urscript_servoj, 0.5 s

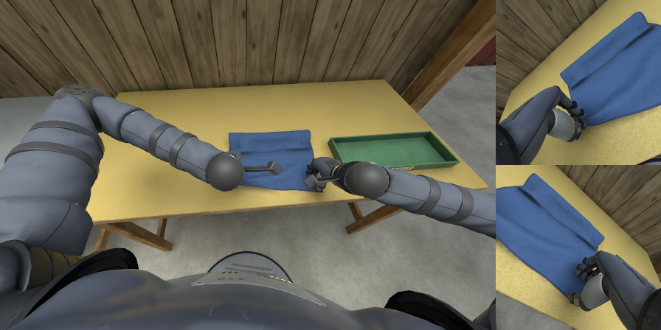R joints 60 60 -81 137 -148 74 -110, 421 -169 815, 0 0 -100, 98 21 0, 34, tips 15 22 124, 21 71 126, 4 71 125, -13 72 122, -28 74 109. L joints 86 29 -105 136 43 -100 120, 395 81 837, 0 0 -100, -98 -21 0, 0, tips 15 -35 123, 24 -46 124, 6 -45 124, -10 -43 56, -22 -42 51. Torso joints 614. Base. Camera 121 9 1314, 56 7 -83, 13 -99 0
servoj([1.0399, 1.0487, -1.4208, 2.3904, -2.5810, 1.2844, -1.9246]) # right
rq_move(165) # right
set_thumb([0.015, 0.022, 0.124]) # right
set_index([0.021, 0.071, 0.126]) # right
set_middle([0.004, 0.071, 0.125]) # right
set_ring([-0.013, 0.072, 0.122]) # right
set_little([-0.028, 0.074, 0.109]) # right
servoj([1.4975, 0.5109, -1.8370, 2.3680, 0.7507, -1.7409, 2.0926]) # left
rq_move(255) # left
set_thumb([0.015, -0.035, 0.123]) # left
set_index([0.024, -0.046, 0.124]) # left
set_middle([0.006, -0.045, 0.124]) # left
set_ring([-0.010, -0.043, 0.056]) # left
set_little([-0.022, -0.042, 0.051]) # left
set_torso([0.614])
set_base([0.000, 0.000, 0.0000])

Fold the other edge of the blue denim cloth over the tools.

servoj([1.0364, 1.0398, -1.4235, 2.3702, -2.5853, 1.2734, -1.9294]) # right
rq_move(193) # right
set_thumb([0.015, 0.027, 0.124]) # right
set_index([0.021, 0.065, 0.126]) # right
set_middle([0.004, 0.066, 0.125]) # right
set_ring([-0.013, 0.065, 0.122]) # right
set_little([-0.028, 0.068, 0.109]) # right
servoj([1.4976, 0.5109, -1.8366, 2.3645, 0.7518, -1.7385, 2.0900]) # left
set_thumb([0.019, -0.067, 0.107]) # left
set_index([0.017, -0.029, 0.115]) # left
set_middle([0.003, -0.030, 0.114]) # left
set_little([-0.021, -0.042, 0.051]) # left
set_base([0.000, 0.000, 0.0001])
